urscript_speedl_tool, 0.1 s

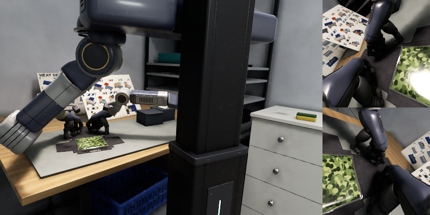R -296 356 1028, -8 100 3, -96 -8 29, 27, tips 18 17 107, 16 75 108, 6 43 74, -10 40 66, -22 39 60. L -389 356 977, 0 100 8, -26 7 -96, 27, tips 15 -17 107, 16 -76 108, 6 -44 74, -10 -40 66, -21 -39 60. Base. Camera 363, 1 20 98, 100 -4 0

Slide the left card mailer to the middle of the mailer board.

speedl(in_tool([-0.057, -0.084, -0.002, -0.02, 0.06, -0.27]), a=5) # right
rq_move(188) # right
set_thumb([-0.002, 0.011, 0.003]) # right
set_index([0.000, 0.000, 0.000]) # right
set_middle([0.000, 0.000, 0.000]) # right
set_ring([0.000, 0.000, 0.000]) # right
set_little([0.000, 0.000, 0.000]) # right
speedl(in_tool([0.104, -0.035, 0.003, 0.02, 0.01, -0.25]), a=5) # left
rq_move(190) # left
set_thumb([0.000, 0.000, 0.000]) # left
set_index([0.000, 0.000, 0.000]) # left
set_middle([0.000, 0.000, 0.000]) # left
set_ring([0.000, 0.000, 0.000]) # left
set_little([0.000, 0.000, 0.000]) # left
set_base([0.000, 0.000, 0.00])
